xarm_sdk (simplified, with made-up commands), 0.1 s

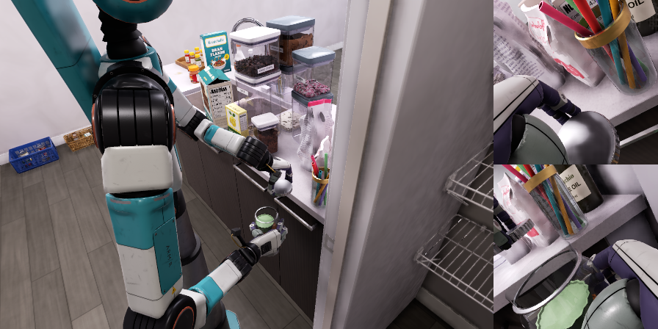R 290 21 901, 27 91 -30, 96 -28 0, 79, tips 15 3 123, 20 101 120, 3 93 123, -13 95 120, -28 92 103. L 369 79 999, 1 0 -100, -89 -45 -1, 70, tips 15 -4 122, 24 -90 123, 6 -89 123, -8 -28 64, -17 -31 57. Camera 73 -610 1650, 21 78 -59, 94 -32 -9
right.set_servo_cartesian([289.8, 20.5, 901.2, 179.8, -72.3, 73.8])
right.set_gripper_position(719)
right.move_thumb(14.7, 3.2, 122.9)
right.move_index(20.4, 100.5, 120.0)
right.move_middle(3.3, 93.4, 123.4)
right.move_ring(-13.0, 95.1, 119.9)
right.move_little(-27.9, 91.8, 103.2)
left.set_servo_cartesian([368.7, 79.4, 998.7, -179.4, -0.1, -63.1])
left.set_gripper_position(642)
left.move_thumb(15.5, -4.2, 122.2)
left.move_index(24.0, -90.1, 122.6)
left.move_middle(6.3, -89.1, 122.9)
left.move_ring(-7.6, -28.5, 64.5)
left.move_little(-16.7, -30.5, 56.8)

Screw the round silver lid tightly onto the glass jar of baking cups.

right.set_servo_cartesian([290.2, 20.5, 901.6, 179.8, -72.3, 73.9])
right.set_gripper_position(582)
right.move_thumb(18.2, 49.2, 111.9)
right.move_index(20.9, 85.7, 123.2)
right.move_middle(4.5, 76.5, 122.4)
right.move_ring(-12.5, 85.7, 120.9)
right.move_little(-27.9, 91.7, 103.4)
left.set_servo_cartesian([328.6, 49.9, 999.2, -179.9, 0.2, -63.1])
left.set_gripper_position(507)
left.move_thumb(16.2, -28.1, 119.3)
left.move_index(22.7, -78.0, 123.5)
left.move_middle(6.4, -74.8, 121.2)
left.move_ring(-7.8, -28.6, 62.4)
left.move_little(-15.9, -30.6, 57.4)
